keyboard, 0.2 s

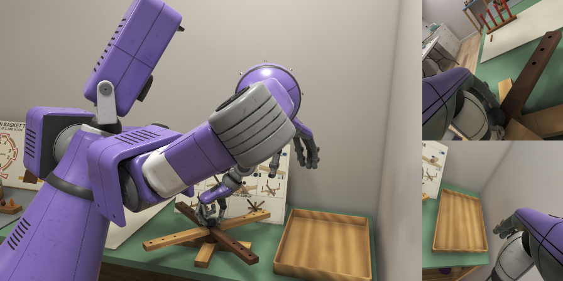R 182 318 935, 0 100 0, 76 0 65, 96, tips 15 -12 123, 21 106 124, 4 106 125, -13 107 122. L 0 606 1250, -1 100 0, 100 1 3, 25, tips 14 -26 124, 24 -67 125, 6 -66 125, -10 -43 56. Base. Camera 699, 0 26 97, 100 0 0

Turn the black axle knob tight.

L> d1 r2 q2 z2 thumb 0 1 0 index 0 -3 0 middle 0 -3 0
